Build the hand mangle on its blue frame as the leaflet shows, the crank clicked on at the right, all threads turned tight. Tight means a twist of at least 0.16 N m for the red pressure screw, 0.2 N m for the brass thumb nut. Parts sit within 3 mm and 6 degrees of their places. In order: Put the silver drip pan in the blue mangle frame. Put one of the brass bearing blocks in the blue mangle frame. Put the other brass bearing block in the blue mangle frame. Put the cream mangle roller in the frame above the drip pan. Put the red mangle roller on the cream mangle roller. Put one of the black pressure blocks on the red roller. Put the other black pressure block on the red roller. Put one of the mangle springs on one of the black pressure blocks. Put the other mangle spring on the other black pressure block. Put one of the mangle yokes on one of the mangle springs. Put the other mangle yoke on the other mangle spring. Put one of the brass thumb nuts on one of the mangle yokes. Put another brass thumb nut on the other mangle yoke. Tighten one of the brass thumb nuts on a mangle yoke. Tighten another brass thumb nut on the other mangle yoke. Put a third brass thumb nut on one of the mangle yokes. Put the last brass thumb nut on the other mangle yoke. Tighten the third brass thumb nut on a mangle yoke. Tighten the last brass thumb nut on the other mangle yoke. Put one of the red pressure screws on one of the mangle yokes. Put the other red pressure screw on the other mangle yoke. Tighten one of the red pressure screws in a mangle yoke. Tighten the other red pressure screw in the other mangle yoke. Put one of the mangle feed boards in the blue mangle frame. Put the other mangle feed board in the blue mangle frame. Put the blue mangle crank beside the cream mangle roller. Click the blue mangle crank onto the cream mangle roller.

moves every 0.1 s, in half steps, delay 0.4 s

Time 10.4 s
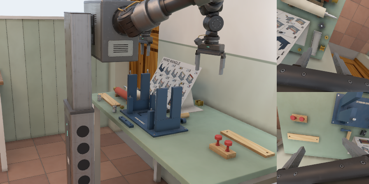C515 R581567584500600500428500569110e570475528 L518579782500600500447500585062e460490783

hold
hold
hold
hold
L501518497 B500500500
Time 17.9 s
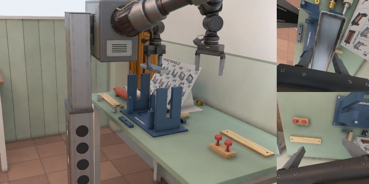C515 R581567581500600500429501571110e569475526 L522583641500600500588500547056e540485690

L499620504e496630508
L498606505e489614512
L499572503e488582515
L499544503e489562517
L501518504e492536513
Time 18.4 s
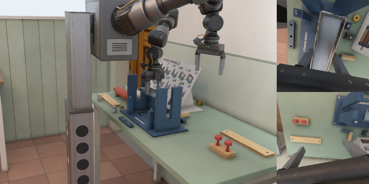C515 R581568582500600499429501571110e569476526 L522620639499600500590501544056e544522688

L501506502e497516510
Le501500502
L498500501
hold
hold
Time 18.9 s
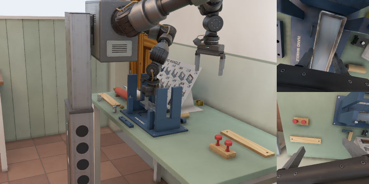C515 R581567582500600500429501571110e569475526 L522631639500600500590500544056e541536691

hold
L499500485
L499504471
L495514455
L496522451
